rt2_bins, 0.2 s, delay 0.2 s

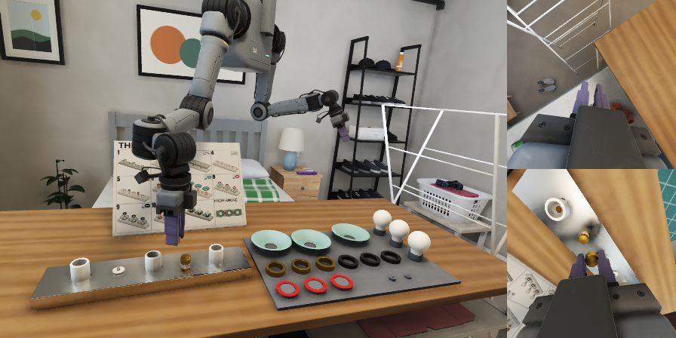R 172 -643 110, 0 1 -100, 28 -96 -1, 25. L 438 301 271, 48 13 -87, -4 -98 -17, 14. Base. Camera 558 -1138 446, -37 90 -26, 92 40 8

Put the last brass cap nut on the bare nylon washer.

0 101 105 120 129 128 136 203 128 128 128 128 128 128 217 128 128 128
